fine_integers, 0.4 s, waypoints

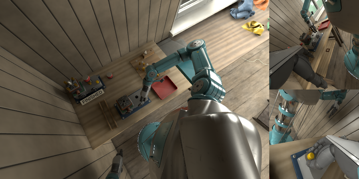R 292 -256 93, -3 0 -100, 9 100 0, 35, tips 15 22 124, 24 72 126, 6 72 125. L 280 183 173, 0 0 -100, -34 94 0, 64, tips 15 7 124, 15 -100 125, 7 -44 75. Base. Camera 234 21 993, 16 -31 -94, -92 -38 -3
29207,-25616,9296,-1344,-31128,37,3469,1536,2197,12429,2364,7178,12557,607,7154,12506,28021,18264,17324,5482,-30927,-1,6422,1536,729,12423,1480,-10030,12493,663,-4356,7454,0,0,0

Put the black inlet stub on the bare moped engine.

29746,-29007,13276,-2633,-31088,-101,3464,1565,2230,12426,2359,7170,12559,604,7163,12502,28020,18266,17317,5482,-30926,-1,6462,1544,715,12428,1478,-10103,12465,665,-4357,7466,1,-3,-3
